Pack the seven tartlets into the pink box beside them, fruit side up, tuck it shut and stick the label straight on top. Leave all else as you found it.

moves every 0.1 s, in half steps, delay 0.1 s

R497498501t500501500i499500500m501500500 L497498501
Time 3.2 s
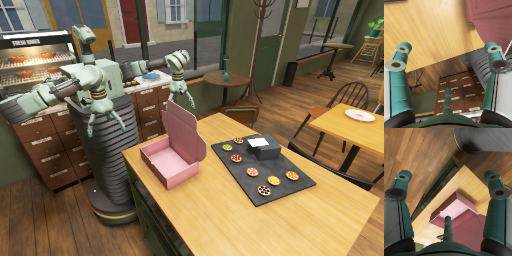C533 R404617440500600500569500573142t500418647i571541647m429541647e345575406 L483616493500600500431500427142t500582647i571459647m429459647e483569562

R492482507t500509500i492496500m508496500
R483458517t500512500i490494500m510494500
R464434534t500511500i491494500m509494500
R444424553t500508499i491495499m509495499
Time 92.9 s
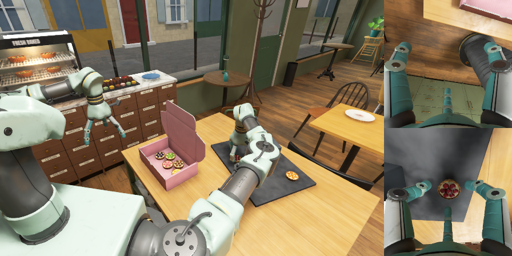C533 R557655436502600505401501513074t500455646i539522646m461523647e552596361 L406616426500600500598500483142t500582647i571459647m429459647e348569388

R497498496
hold
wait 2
R499508497t500501500i499499500m501499500
R498520499t500505500i494497500m506497499
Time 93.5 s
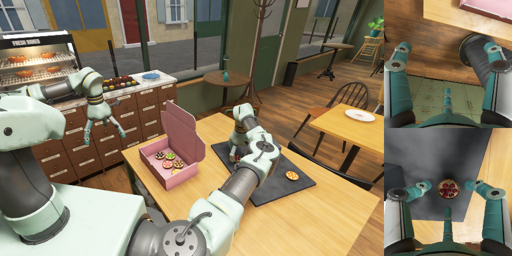C533 R556655436502600505401501513074t500455646i539522646m461523647e552596361 L406616426500600500598500483142t500582647i571459647m429459647e348569388

R498530499t500503500i497499500m503498500
R497528496t500503500i496498500m504498500
R497518496t500500501i501500500m500500501
Rt500499500
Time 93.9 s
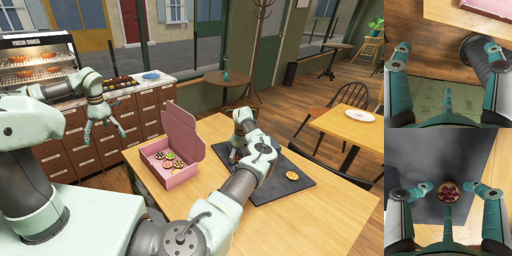C533 R556660436502600505401501514066t500459646i535521646m465520646e552599362 L406616426500600500598500483142t500582647i571459647m429459647e348569388

R499498497t500499500m499501500
Ri501501501
hold
Rt500504500i497498501m504497500
Rt500512500i490494500m510494500
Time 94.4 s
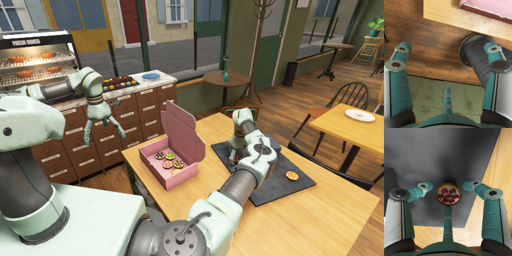C533 R556661436502600505401501513066t500459647i535520647m465521647e551599362 L406616426500600500598500483142t500582647i571459647m429459647e348569388

Rt500512500i490494500m510494500
Rt500502499i496498499m503498499
Rt500505499i493496498m507496498
Rt500505498m508496497
Ri493496498
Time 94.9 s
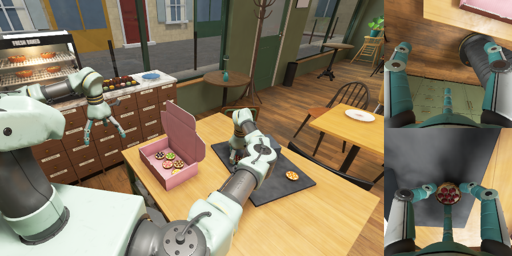C533 R556661436502600505401501514049t500467646i529516646m472516646e551599362 L406616426500600500598500483142t500582647i571459647m429459647e348569388

hold
Ri493497498m506496498
hold
hold
hold
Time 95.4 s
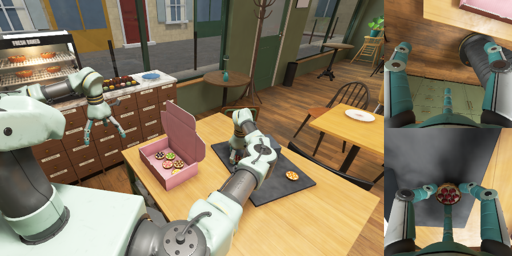C533 R556661436502600505401501513048t500468646i528516646m473516646e551599362 L406616426500600500598500483142t500582647i571459647m429459647e348569388

R498492495
R495470491
R492446483
R478438461
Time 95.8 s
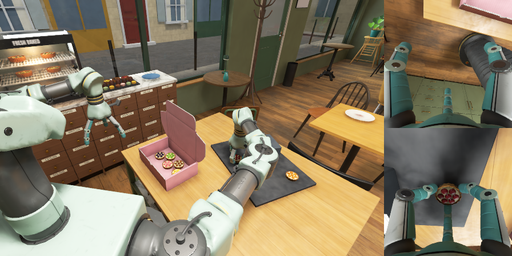C533 R556658435502600505401501513047t500468646i527516646m473515646e552599361 L406616426500600500598500483142t500582647i571459647m429459647e348569388

R464448435
R451464411500496500500
R445478397497492501500
R442488389495486502500
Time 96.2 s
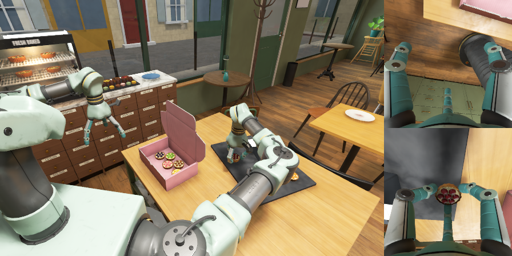C533 R548650421502600506401502511046t500469646i527516646m473515646e565594349 L406616426500600500598500483142t500582647i571459647m429459647e348569388

R441492386493484501500
R444492388493480501500
R447488387493476501500
R444480390490472502500
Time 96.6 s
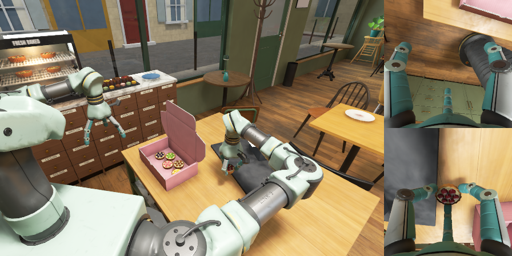C533 R538648401502600502400502499046t500469646i527516646m473515646e573594339 L406616426500600500598500483142t500582647i571459647m429459647e348569388

R437472393490466502500
R421470414488462501500
R402472441488460501500
R385478472488462501500
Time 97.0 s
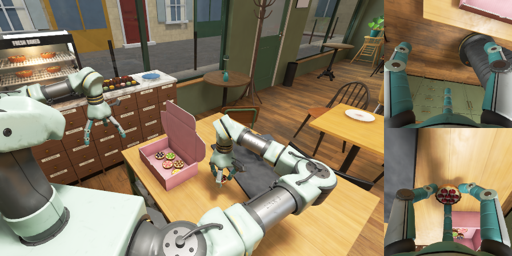C533 R525644384502600497403501477046t500469646i527516646m473515646e574592337 L407616426500600500598500483142t500582647i571459647m429459647e348569388

R377484498488464501500
R378486520490468502500
R383488538491468500500
R389484552493472501500
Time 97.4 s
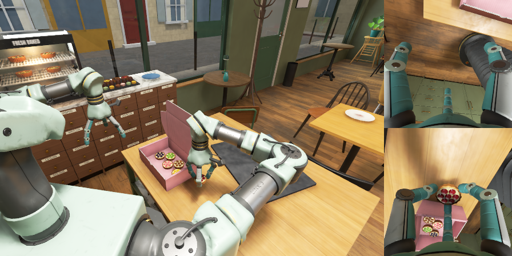C533 R503641387503600491410499457046t500469646i527516646m473515646e560590354 L406616426500600500598500483142t500582647i571459647m429459647e348569388

R395482563493472501500i495496499m505498499
R402476571495476502500
R408474578496478500500
R413472583497484501500
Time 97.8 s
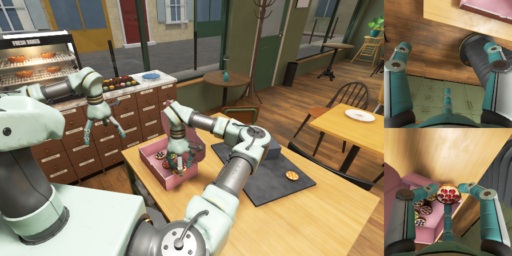C533 R487639398504599487417496444046t500469646i527515646m473515646e546586366 L406616426500600500598500483142t500582647i571459647m429459647e348569388

R416476584
R427490576
R440508562
R463514542
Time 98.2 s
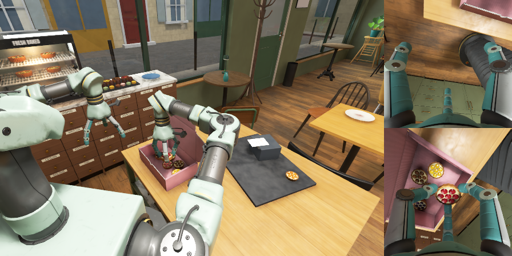C533 R470636414505599486420495440046t500469646i527515646m473515646e522581377 L406616426500600500598500483142t500582647i571459647m429459647e348569388

R482510520
R497502505
hold
hold
